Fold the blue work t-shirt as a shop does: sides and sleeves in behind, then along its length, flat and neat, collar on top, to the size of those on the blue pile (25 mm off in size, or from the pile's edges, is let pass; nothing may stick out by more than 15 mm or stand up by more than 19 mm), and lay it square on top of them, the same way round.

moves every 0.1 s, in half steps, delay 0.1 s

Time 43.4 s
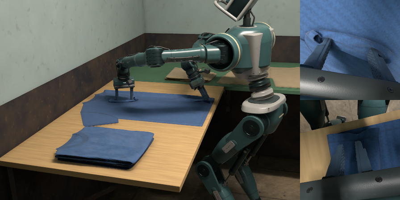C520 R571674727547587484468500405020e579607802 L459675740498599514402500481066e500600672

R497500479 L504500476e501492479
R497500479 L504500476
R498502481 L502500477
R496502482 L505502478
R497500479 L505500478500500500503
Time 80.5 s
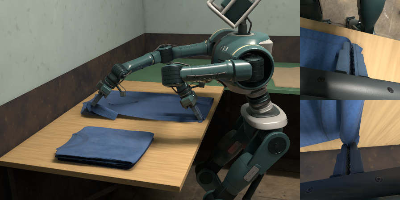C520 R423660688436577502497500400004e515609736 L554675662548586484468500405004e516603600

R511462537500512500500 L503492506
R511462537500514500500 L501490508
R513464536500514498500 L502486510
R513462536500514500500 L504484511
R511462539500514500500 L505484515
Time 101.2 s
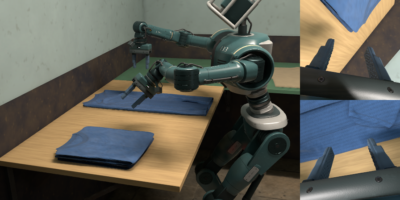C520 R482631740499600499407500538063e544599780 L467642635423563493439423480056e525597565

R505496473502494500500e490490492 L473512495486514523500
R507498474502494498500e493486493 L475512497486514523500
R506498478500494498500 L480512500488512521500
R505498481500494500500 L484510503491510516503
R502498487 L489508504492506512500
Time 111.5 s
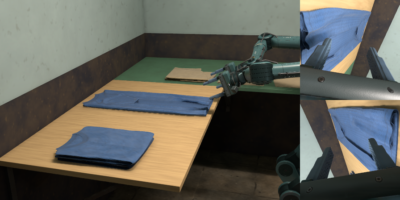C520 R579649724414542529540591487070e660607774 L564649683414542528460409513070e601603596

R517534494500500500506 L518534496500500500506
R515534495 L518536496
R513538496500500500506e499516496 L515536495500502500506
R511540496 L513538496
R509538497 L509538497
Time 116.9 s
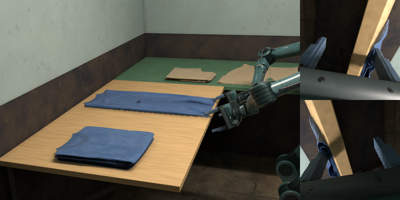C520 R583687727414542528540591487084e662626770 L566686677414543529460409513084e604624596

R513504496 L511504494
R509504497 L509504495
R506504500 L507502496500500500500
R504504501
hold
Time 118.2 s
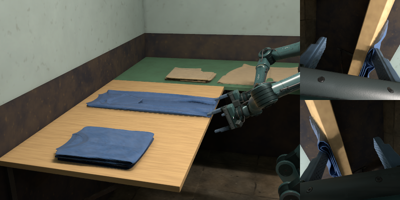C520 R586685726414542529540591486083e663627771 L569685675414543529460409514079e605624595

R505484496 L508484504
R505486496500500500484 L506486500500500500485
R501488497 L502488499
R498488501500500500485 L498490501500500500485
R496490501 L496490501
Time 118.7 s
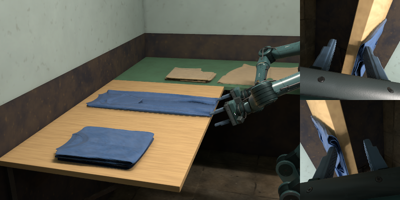C520 R587681725414543529541590486045e663624772 L570681676414543529460410514046e604622594

R494490502500500500486 L494490502500500500485
R494490502 L494490502
R494490502500500500488 L494490502500500500488
R496492501 L496492501
R496492501500500500491 L496494501500500500491
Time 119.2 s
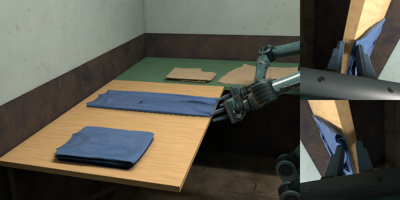C520 R586678725414543529541590486017e663623772 L569678676414543529460409514017e604621594

R496492501 L496492501
R496494501500500500491 L496494501500500500491
R496496501 L496496501
R496498501 L497500499
hold
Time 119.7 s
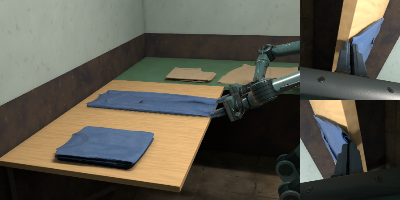C520 R585677725414543529541590486002e663622772 L568677677414542529460409514003e604620593

hold
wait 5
R504498499501500502500 L502500499
R506496498 L506498498
R509498497 L511498496
R515500495e498496501 L513498496e499496503
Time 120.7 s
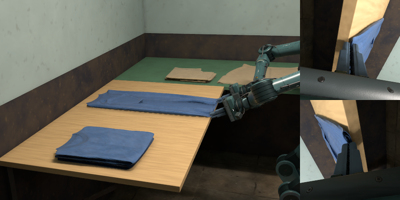C520 R585676725414542529540591486002e663622773 L569676676414542529460409514003e604620593

R517500494 L518500496
R517500494 L518500496
R517500494 L517500494
R515500495 L515500495
R511500496 L511500496
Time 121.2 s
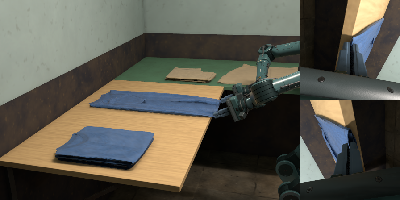C520 R589676724414542529540591486002e663622773 L573676675414542529460409514003e604620593

R508500497500500500512 L508500497500498500510
R504500499 L504500499
hold
R500500500 L500500500
R500500500500500500514 L500500500500500500514
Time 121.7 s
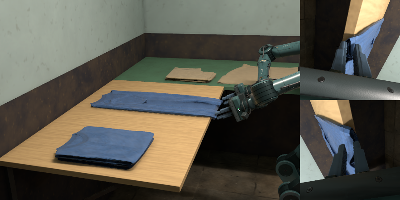C520 R591676723414542529540591486014e664623773 L575676674414543528460410514013e604621593

hold
hold
hold
R498500501500500500512 L500500500500500500512
R496500499 L497500503
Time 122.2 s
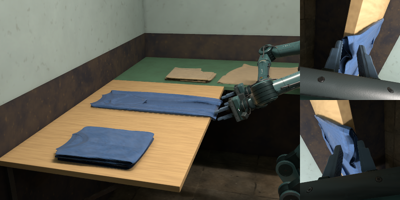C520 R591676723414542529540591486032e664623773 L575676674414543528460410514032e604621593

R492502501500500500505 L494502506500500500506
R484502503 L486502509
R481502506 L482502508
R479500507 L479500507
R481500506500500500494 L481500506500500500493
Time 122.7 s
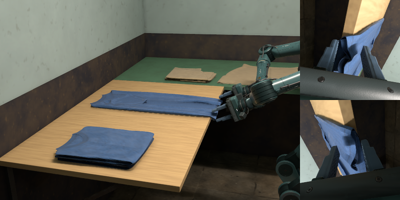C520 R588677724414542529540591486042e663623772 L572677676414543528460410514042e604621594

R487500504 L485500505
R491500503500500500482 L491500503500500500485
R494500502
R496498501 L496498499500500500496
hold
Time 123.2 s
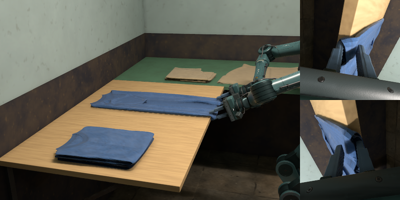C520 R585677725414542529540591486024e662622772 L569677677414543528460410514024e603621594

hold
hold
R500500500500500500488 L500500500500500500490
hold
L498500501500500500497
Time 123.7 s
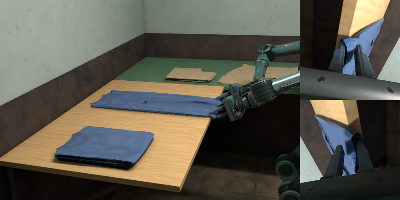C520 R585676725414542529540591486015e662622772 L568676677414543528459410514013e603620594

hold
hold
hold
R500500500500500500494 L498498501501500502494
R500500500500500500494 L498498501501500502494
R500500500500500500494
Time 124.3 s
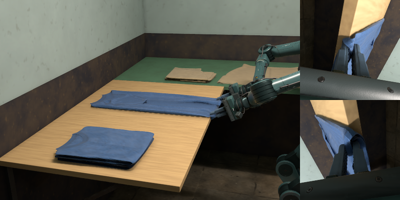C520 R585676725414542529540591486008e662622772 L568676677414542528460409513004e603620594

hold
hold
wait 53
R500498500502500499508 L500500500500500500508
R502496499502500499516 L502498499500502500516
R509496497 L508496497
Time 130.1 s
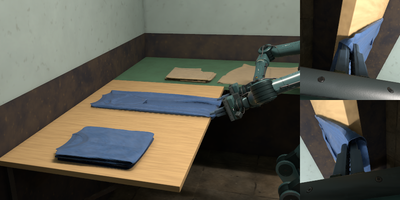C520 R585676725414542529540591487012e662622772 L569676677414542528460409513014e603620594

R517496494500500500508 L517496494500500500505e499494498
R525498492 L525498492
R528500491500500500510 L529500493500500500510
R530504490e503504501 L530504490
R527506491501500502515e499504498 L527504491500500500515
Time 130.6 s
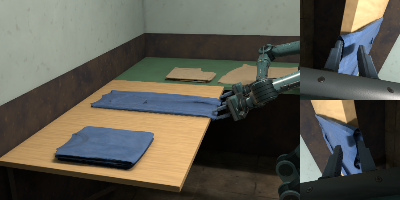C520 R590675723414542529540591487034e664623773 L574676675414542529460409514033e604620593

R517508494503500508500 L517508494503500508500
R508510497504500513519 L508512497504500513520
R500514500506500517500 L502516499506500517500
R496516501506500519517 L498514501506500519518
R494518502506500519500 L494516502506500517500
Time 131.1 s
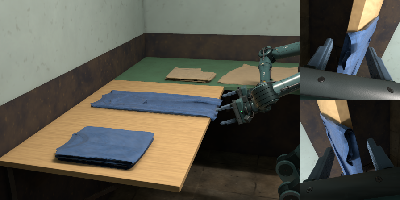C520 R593678722410532530531595490066e664628771 L577678674410533530469405510066e605626594

R491516503506500517511 L491516503506500517511
R489514504505500515500 L489514504506500517500
R491510503504500513500 L491510503504500513500
R494506502503500508500 L494504502503500508500e499502511
hold
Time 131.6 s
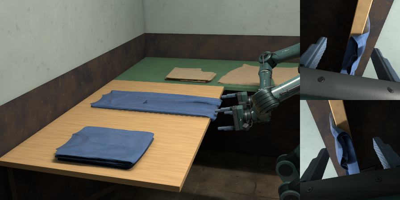C520 R591682723407517532517598495082e663633768 L575682675407518531483402506082e606631597

hold
hold
R496500501499500498500 L496500501499500498500
R492498503498500494500 L493500504498500494500
R489498504497500492500 L489500506497500492500
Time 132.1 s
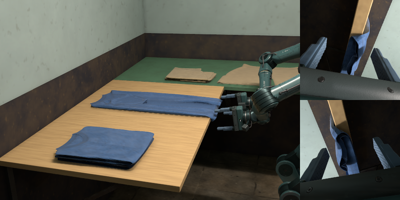C520 R590682723407519531518598494082e663632768 L574682675407519531482402506082e606630597

R487500504497500491500 L487500506497500491500
R487502506497500491500 L485500507497500491500
R487500506497500491500 L485500507497500491500
R487502504497500491500e495484504 L487502504497500491500
R487502504497500491500e492484503 L487504504497500491500
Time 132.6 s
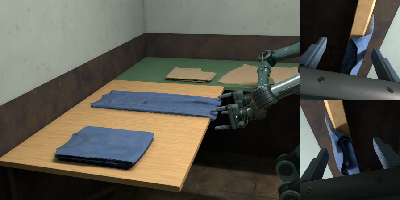C520 R587682725409528531527596491082e662629769 L571682677409528531473404509082e605627597

R487510504497500491500 L487510504497500492500
R487518504497500492500 L487516504497500492500
R491518503498500494500 L491518503498500494500
R494516502 L494518502499500496500
R498510501499500498500
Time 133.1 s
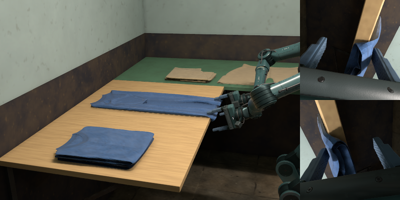C520 R584685726411534530532594490082e662628769 L568685678411534530468406511082e605627598

hold
R500502500 L500500500
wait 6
R500502500 L500502500
R500504500
R500504500 L500504500
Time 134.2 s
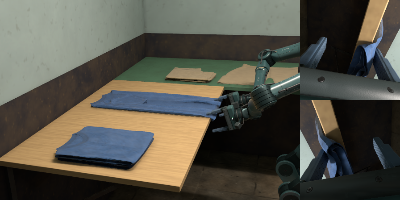C520 R584686726411534530533594489082e662629768 L568686678411534530468406511082e605628598

R500504500
hold
R498504501 L498502501
R496504501 L496502501
R494502502 L492504503
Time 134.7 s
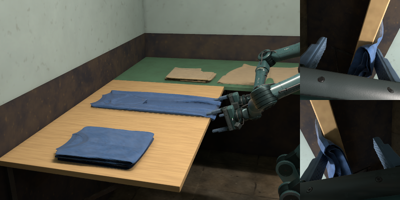C520 R583687726411534530532594490082e662629768 L567686678411534530468406511082e605628598

R492504503 L491504503
R489504504 L491502503
R489504504 L491502503
R491502505 L491504503
R492502503 L492504503
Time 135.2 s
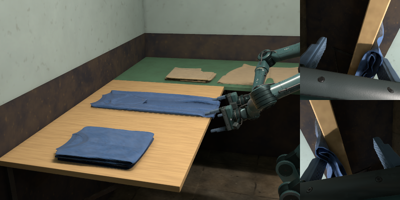C520 R581687726411534530532594490082e661629768 L565687679411534530468406511082e605628599

R494504502 L494502502
hold
hold
hold
R500492500 L498492501
R502480499498498501492 L500482500501500502491
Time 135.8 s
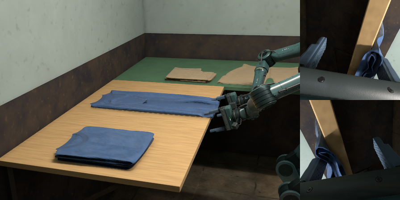C520 R581687727411534530532594490082e661629768 L565687679411534530468406511082e605628599

R504476499500498506500 L503478497503500508500
R508480497504500511486 L509482497504500511483
R508486497504500513500 L509486497504500511500
R508486497504500513487 L508486499504500511487
R506486498503500509500 L506486498503500509500
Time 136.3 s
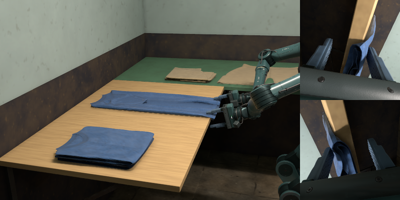C520 R582682726409527530526596491064e662629769 L566682678409527531474404509062e605628598

R504488499502500506487 L504488499503500508488
R503488501 L501488497
R502488499501500502488 L502488499500500500489
R501488497e496490499 L502488499
R504490499500500500489 L503480501501500502488
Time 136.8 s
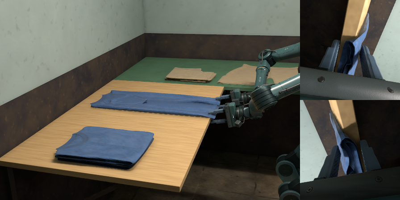C520 R583679726407522530521598493032e662628769 L567680678408523531478403507033e605628597

R504490499 L503478501
R504490499500500500489 L503470501502500506483
R504492499 L504468501
R504492499501500502493 L504468501501500508471
R504496499501500502494 L506470500
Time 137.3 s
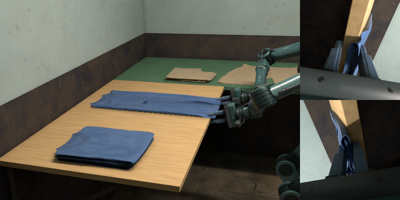C520 R584677726407523530522597493008e662627770 L567681678408525531476403508028e605627597

hold
R504500501
hold
hold
R504498499
hold
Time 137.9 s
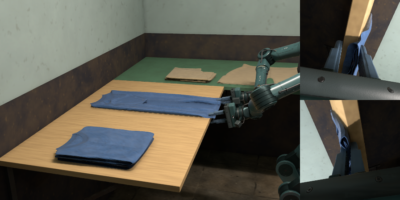C520 R584677726407522530521597493005e662627770 L567681678408525532476403508028e605628597

hold
hold
hold
R506496498
R508494497
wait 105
L504486501500498506510e497496509
L502500499499498504515
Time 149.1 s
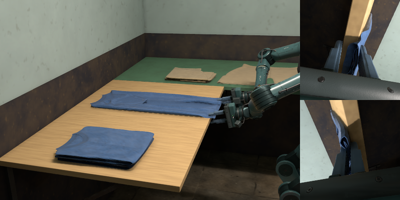C520 R584677726407522530521597493005e663627770 L567681678408525532476403508028e605628597

L504504499499498504500
L506508498
L504498499501500502500
R500498500 L504492499501500502492
L501490497
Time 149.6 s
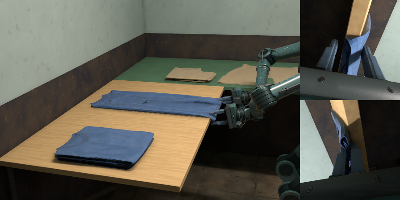C520 R585677725407522530521598493005e663627770 L568681678408522531479403507043e605628598

L500488500500500500490
L500488500
L501488502500500500490
L502490499500500500490
L502492499
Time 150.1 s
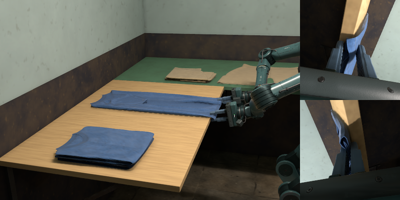C520 R584677725407522530521598493005e663627770 L568678678407522531479402507019e605627597

hold
L500498500
L500498500500500500490
L500498500500500500490
hold
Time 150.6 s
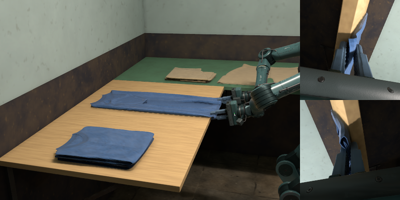C520 R584677725407522530521598493005e663627770 L569677678407522531479402507009e605627597

L500500500500500500503
L502500499500500500495
L502500499500500500494
L502500499500500500495
hold
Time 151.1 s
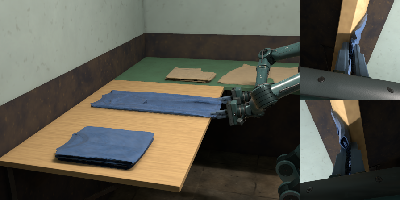C520 R584677725407522530521598493005e663627770 L569677677407522531479402507006e605627597

hold
hold
L500502500500500500490
R504498499 L504500499499500498500
R509496497499500498500 L509498497497500497500
R517494494498500494500 L515494495496500495500
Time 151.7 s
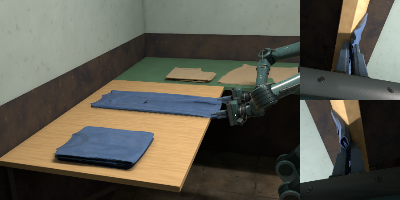C520 R585676725407522530521598493005e663627770 L569677677408522531479403507005e605627596

R523492492497502492500 L522492491497500492500
R528490491497502491500 L528488489497500491500
R534486489496500489500 L534486489496500489500e496482489
R540482487496500487500 L540482487495500485500
R546478487494500483500e504478511 L543478484494500483500
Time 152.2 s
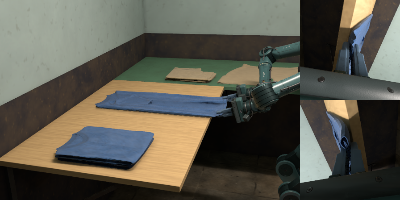C520 R592673723410531530529595490005e664626772 L577674675410531530471405510005e605624594

R546476485494500481500 L544476486494500481500
R542474486494502481500 L540472487494500481500
R538472487494502481500 L538470487494500481500
R535468486494500481500 L536468488494498481500
R534464489494500481500 L535464491494498481500
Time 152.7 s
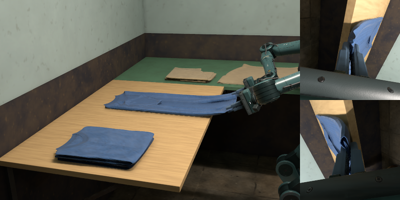C520 R605666719418550528547587484005e666619776 L589666670418549528453413516005e604618589

R532462489494500481500 L533462491494500481500e494468496
R532462489494500481500 L530462490494500481500e494464496
R530460490494500483500 L528460491493500479500
R527458491494500483500 L527458491495500478500
R525458492494500481500 L527458491494500481500
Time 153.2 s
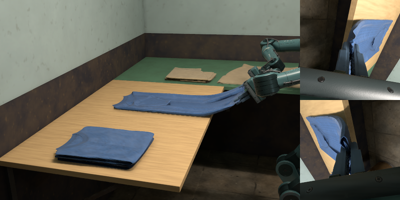C520 R613655716428565524561576479005e666613778 L597655668428565524438424521005e603609587

R523458492494500481500 L525458492494500481500
R521458493494502481500 L522458495494500481500
R517458494494502481500 L519458494494498481500
R515458495494500481500 L515458495493498479500
R513460496494500481500e499464503 L513458496493500479500
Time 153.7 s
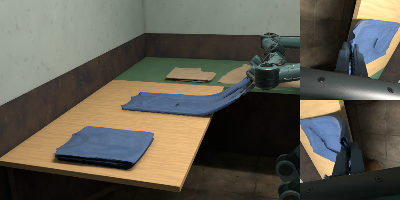C520 R619643714441578520574563475005e665605778 L602643666441578520426437525005e603601587

R513460496494500481500 L513460496494500481500
R513460496493500479500 L513460496494500481500
R513460496493500479500e502456499 L514458498493500479500
R513458496494500481500e504448499 L514458498495500478500
R513458496494500481500e503456497 L513458496496500480500
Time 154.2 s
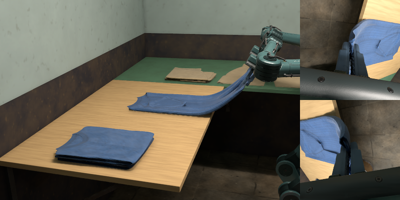C520 R622633713454588516583548472005e665597778 L606633665454588515417452528005e603595587

R511458496494500481500e505454496 L513458494494500481500e504464501
R511458496494500481500e505454496 L513458496494500481500e508454499
R511458496494500481500e507460496 L512456498494500481500e507456502
R511456496494500481500e506460494 L512456498493500479500e508462504
R509456497494500481500e506462492 L509456497493500479500e509460501
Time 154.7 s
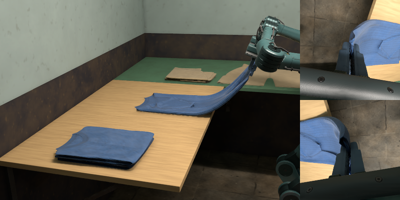C520 R625620712472596510591529470005e667583777 L609621664472596509409471531004e605584587

R509458497494500481500e504466492 L509456497494500481500e509462501
R508460497494500481500e506464492 L508458497494500483500e508468504
R506464498494500483500e506468492 L506464498494500483500e509468503
R504468499496500487500e504476492 L506468498495500485500e511468501
R504472499496500489500e504480492 L506472498496500489500e511472501
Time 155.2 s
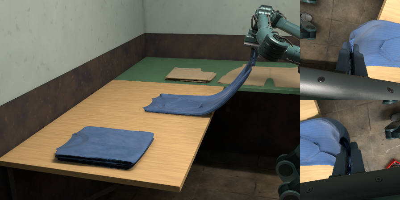C520 R627611711487599505594514469005e668575775 L611611663487599504406486532004e607576588

R504478499497500491500e504480494 L504478499497500491500e509478501
R502484499497500492500e504482494 L502482499497500492500e507482502
R500488500e503486497 L500490500e506486500
L500496500
hold
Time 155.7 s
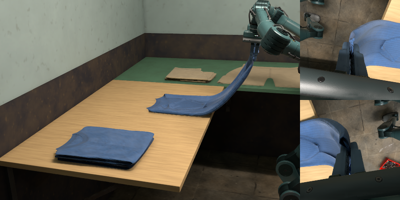C520 R628606711493600503595507469005e669570773 L611606663493600502406493532004e609570588

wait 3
R500502500
R498504501
R496502501
hold
hold
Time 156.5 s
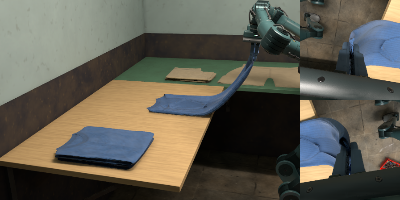C520 R627606712493600503595507469005e669571773 L612606663493600502406493532004e609570588

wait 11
R506500498499500498500 L504500499499500498500
R511500496 L509500497499500496500
R513500496499500498500 L513500496
R515498495499502496500 L515498495499500496500
R517498494 L515498495
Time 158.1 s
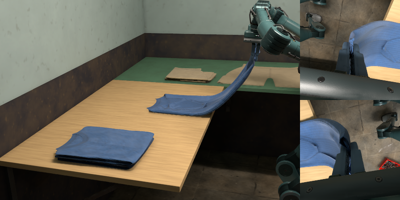C520 R629606711494600502595506468005e669570774 L614606662495600502405494532004e609570588

R517498494499500496500 L513498496501500496500
R515500495 L513500496
R511500496 L511500496499500496500
R506500498497500499500
hold
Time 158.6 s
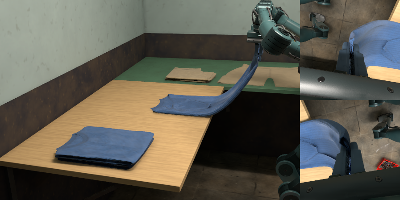C520 R633606710497600501595504468005e670570774 L617606661498600501405497532004e609570587

R500500500 L500500500500500500500
hold
hold
hold
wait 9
B502500500
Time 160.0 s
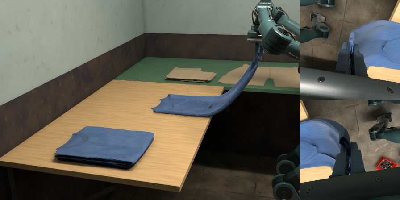C520 R633606710497600501595503468005e670571774 L617606661497600501405497532004e609570587

B508500500
B520500500
B533500500
B545499500
B555499500
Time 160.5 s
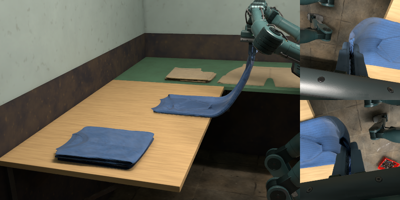C520 R624606713497600501595503468005e662571777 L607606664497600501405497532004e602570590

B561499501
B563499501
B562499500
B559499500
B553500500
